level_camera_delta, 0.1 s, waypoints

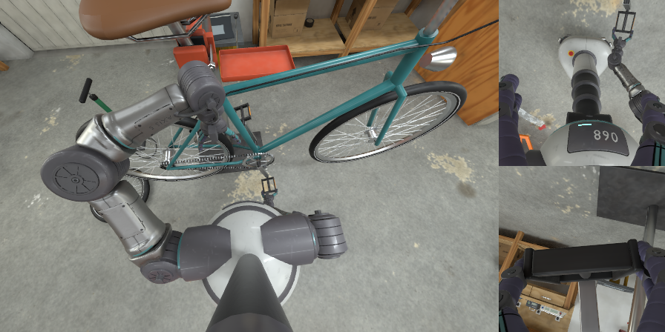R 120 968 245, 16 67 72, -93 34 -11, 73, tips 0 -43 96, 8 41 97, -8 42 97. L -78 373 223, 0 100 0, 99 0 12, 83, tips 0 50 96, 8 -49 97, -8 -49 97. Camera 1502, 0 92 39, 100 0 0

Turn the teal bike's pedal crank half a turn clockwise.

R461511498489500528485t500522501i500482501m500481501 L499500500
